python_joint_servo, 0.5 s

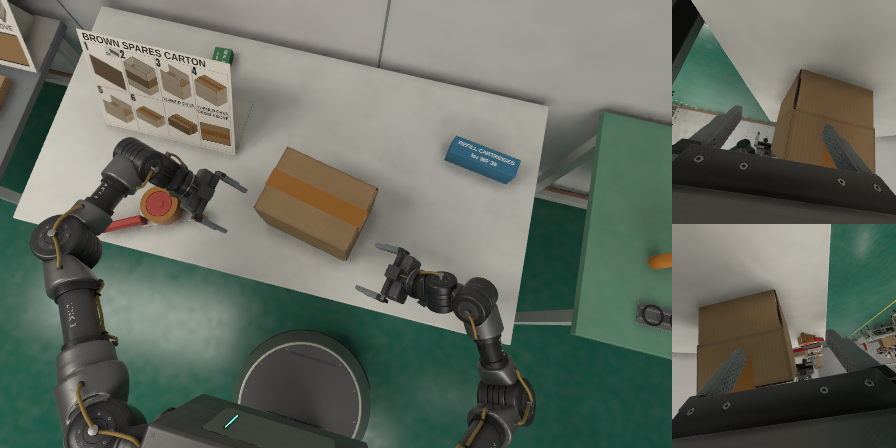R joints 36 34 -36 104 -70 -8 49, 498 -100 146, 13 78 -62, -98 17 0, 110. L joints 71 45 -84 63 -69 42 11, 550 294 140, -11 -77 -63, 99 -13 -2, 110. Torso joints 791. Base. Camera 346 -52 1271, 21 6 -98, 27 -96 0
right.servo_j([0.635, 0.589, -0.631, 1.814, -1.221, -0.133, 0.852])
right.gripper.move(0.110)
left.servo_j([1.234, 0.791, -1.466, 1.096, -1.203, 0.740, 0.198])
left.gripper.move(0.110)
torso.move(0.791)
base.move(0.000, 0.000, 0.000)

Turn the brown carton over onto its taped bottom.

right.servo_j([0.634, 0.590, -0.630, 1.811, -1.220, -0.130, 0.848])
left.servo_j([1.237, 0.734, -1.451, 1.099, -1.191, 0.720, 0.214])
